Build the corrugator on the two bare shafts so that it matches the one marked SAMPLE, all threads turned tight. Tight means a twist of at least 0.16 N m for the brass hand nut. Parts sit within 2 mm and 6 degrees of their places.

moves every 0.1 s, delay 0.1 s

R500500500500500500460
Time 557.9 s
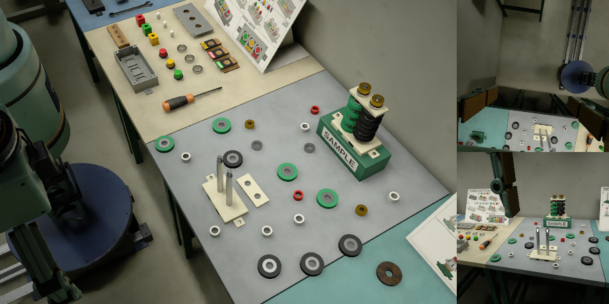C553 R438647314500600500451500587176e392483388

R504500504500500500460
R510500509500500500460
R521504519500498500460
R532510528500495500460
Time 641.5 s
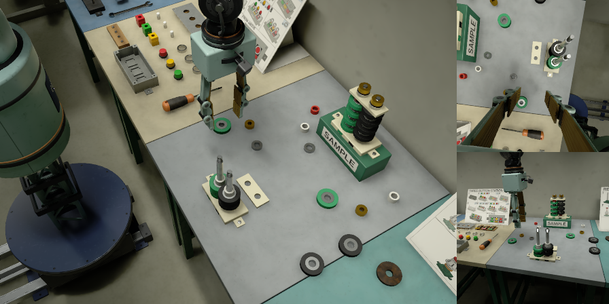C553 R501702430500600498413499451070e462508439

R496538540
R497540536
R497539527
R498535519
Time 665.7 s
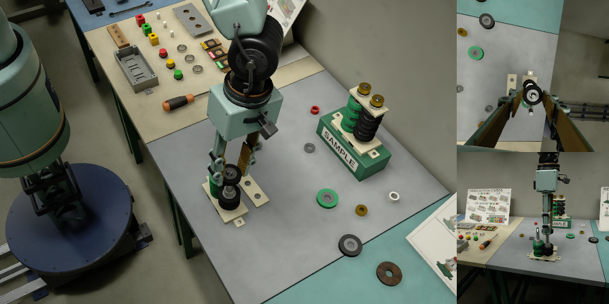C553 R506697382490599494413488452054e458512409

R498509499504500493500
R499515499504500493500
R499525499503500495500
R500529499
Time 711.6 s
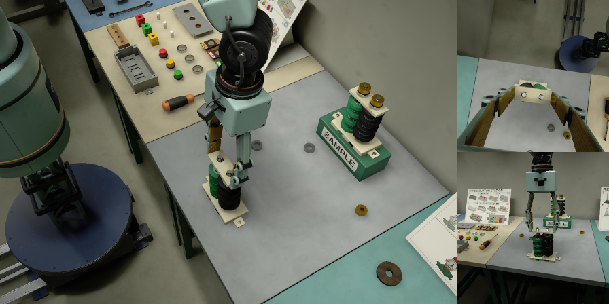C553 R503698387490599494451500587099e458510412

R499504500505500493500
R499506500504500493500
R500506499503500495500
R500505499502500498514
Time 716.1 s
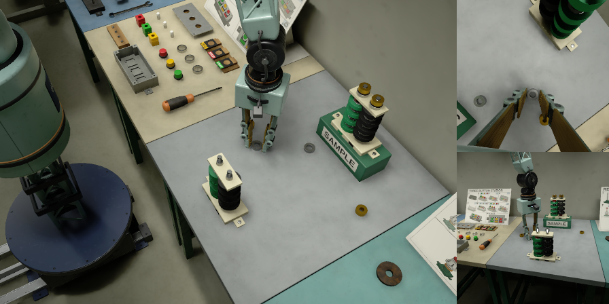C553 R525734431500600500405500532029e487538436

hold
hold
hold
R500500500500500500504
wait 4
R499490499
R498479497500499500500
R494465490500493501500
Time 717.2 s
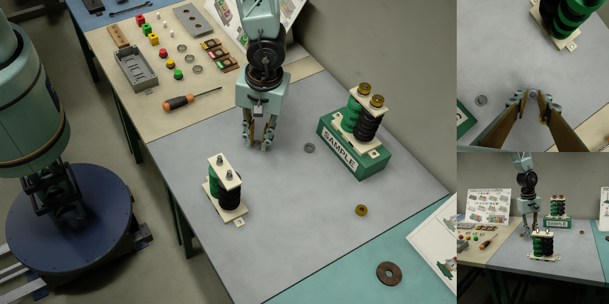C553 R525730431500600500405501532029e485534436

R490459484499486502500
R486456478499481504500
R484457475499480505500
R483460472499480505500
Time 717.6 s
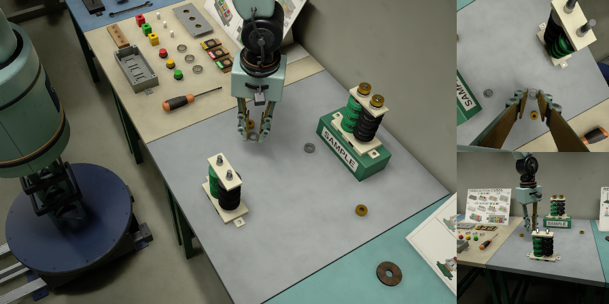C553 R520713423498600499400498508029e474521432

R482462471499480505500
R480463469499480505500
R480465468498480505500
R479467466499480505500
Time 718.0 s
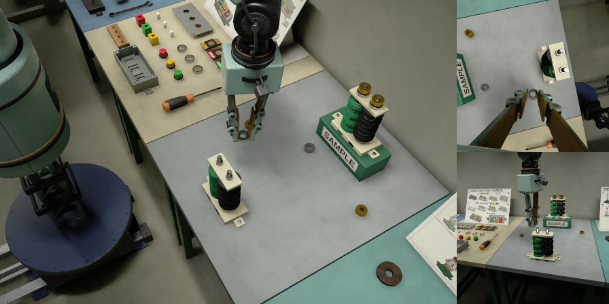C553 R512697411494600497402494479029e462509427

R478471465499480505500
R478480464499481505500
R478490466499484505500
R484500474499490504500
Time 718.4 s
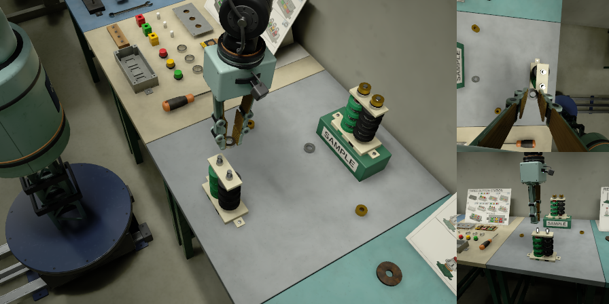C553 R503689397491599495412490455029e453503420

R491507485
R497507494
hold
hold
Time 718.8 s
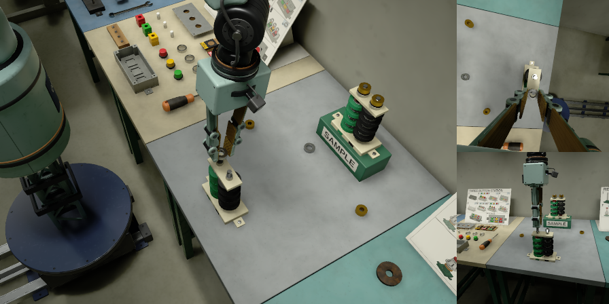C553 R501691393489599494413487452029e454505417

hold
R499508500
R499515500
R500516500
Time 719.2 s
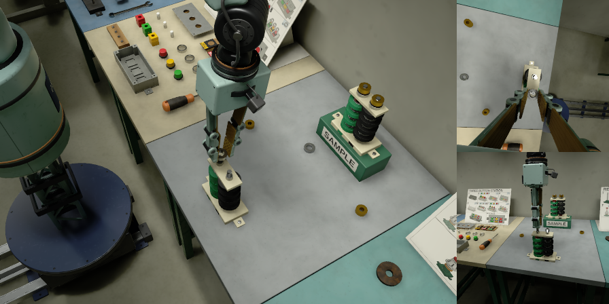C553 R500693393489599494413487452029e456507417

R500511500
R500506500
R500504499
R498502499
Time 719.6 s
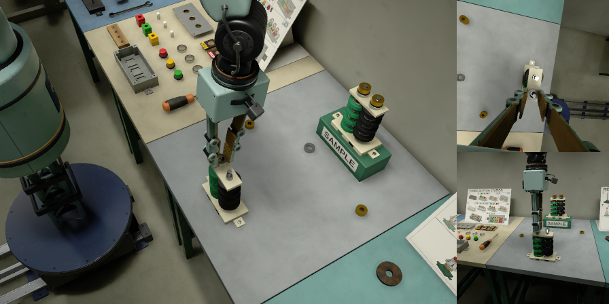C553 R500697393489599494413487452029e458509416

R497501498
R497502499502500497500
R498502499503500495500
R498503500505500493500
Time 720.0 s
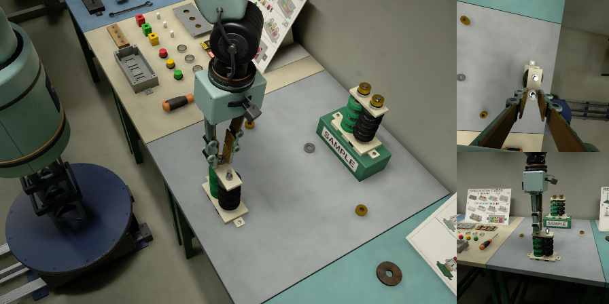C553 R500698392493600496413492451029e456508414

R499503500505500493516
R499503499503500495500
hold
R500500500
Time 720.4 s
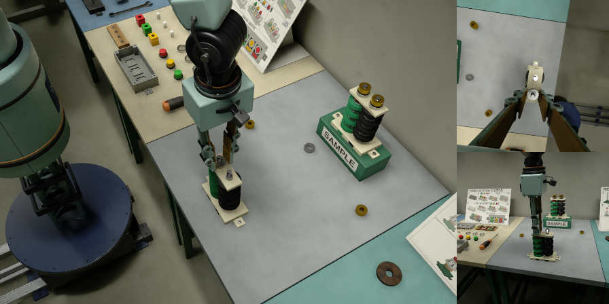C553 R499699392500600499413500451045e454507411

hold
hold
hold
hold
R500491500
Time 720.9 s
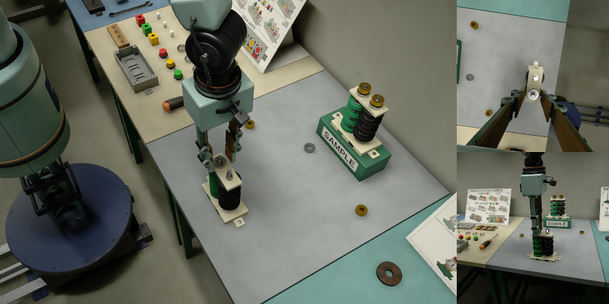C553 R499699392500600500413500451045e454507411

R500480500
R501467501500503500500
R504461502500506500500
R509461505501512501500
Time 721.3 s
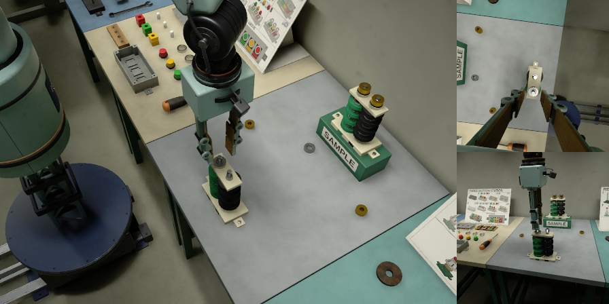C553 R500687392501600499411500455045e446499415

R515466509501517501500
R522474513500519501500
R528480517500520500500
R531487519500520500500
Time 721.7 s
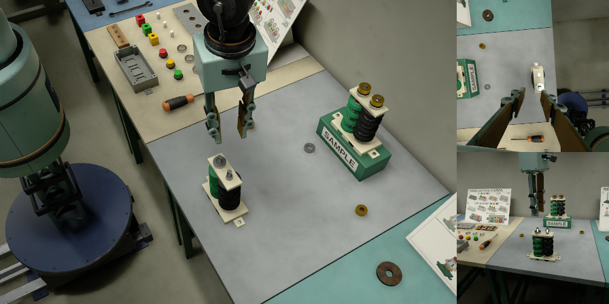C553 R508675397500600499402500479045e442495421

R533494520501520500500
R534501521501519500500
R534505520501519499500
R533509520500519499500
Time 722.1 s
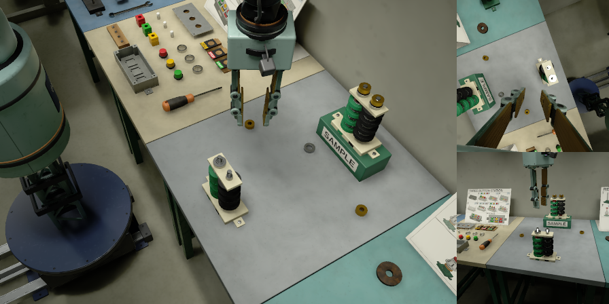C553 R522674405499600500400499507045e449499426

R533511519500520499500
R531515519501520499500
R530517518501519498500
R529519518500519498500
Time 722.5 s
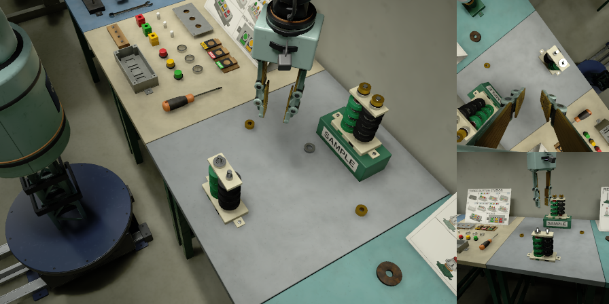C553 R535680413499600500406499535045e459507430

R529520518500519498500
R528523516500519498500
R526525515501519498500
R525527515501520498500
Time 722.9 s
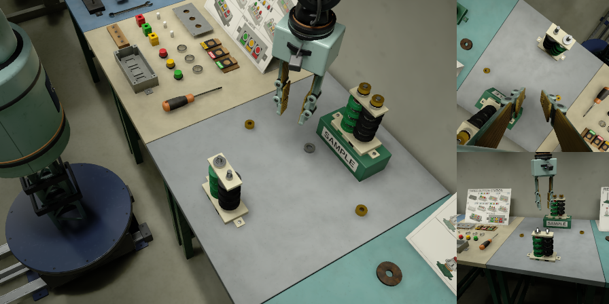C553 R546689420499600500420499560045e470516433

R523528514500520498500
R522530513500519498500
R520531513500519498500
R518533510500519499500
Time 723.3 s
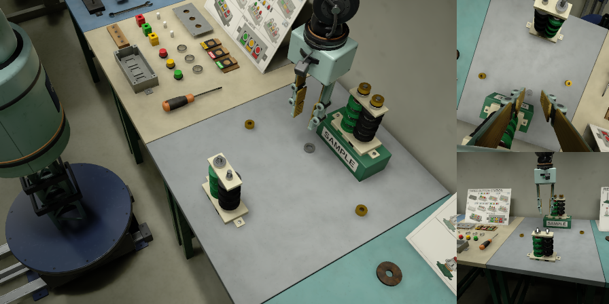C553 R555701425499600500440499580045e480527436

R516534509500519498500
R513536508500519498500
R510537507500520498500
R508538505500519498500
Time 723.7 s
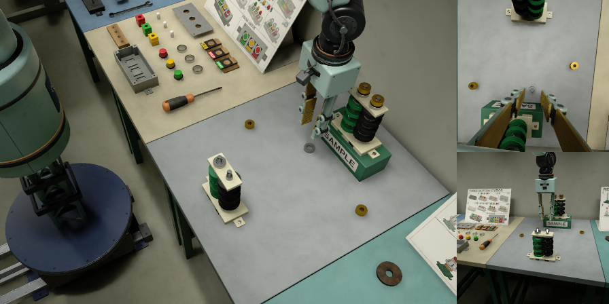C553 R561715429499600500465500594045e488539438

R506535503500517498500
R503527501500510498500
R501518500500504499500
R499508500
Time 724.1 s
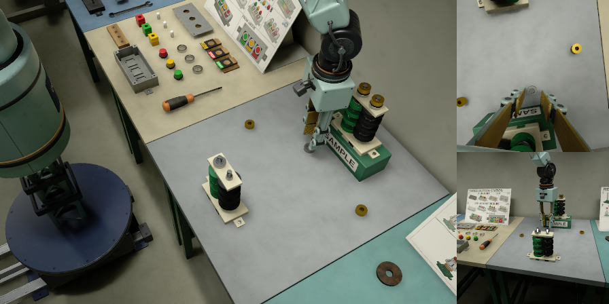C553 R563727430499600500481500598045e493548438

hold
hold
hold
R500507498
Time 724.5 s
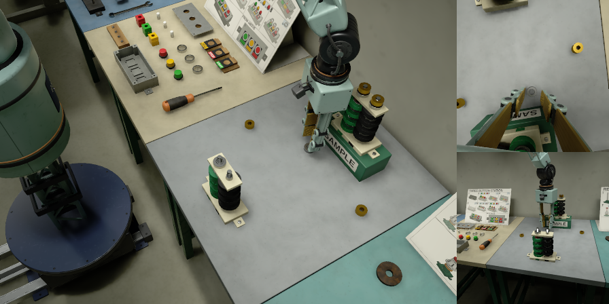C553 R563727430500600500481500598045e494548438

R500514497
R500517498
R500513499
R499507500
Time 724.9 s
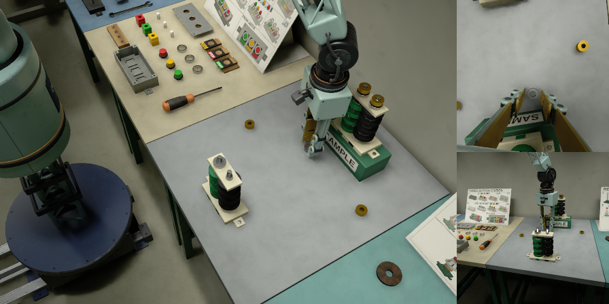C553 R563733429499600500480500598045e496552437

hold
hold
R500500500500500499477
hold
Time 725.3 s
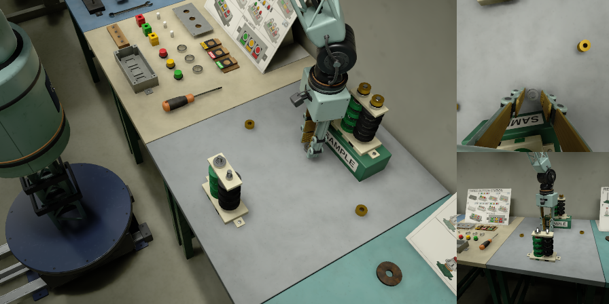C553 R563734429500600500480500598045e496552437

R500500500
hold
hold
hold
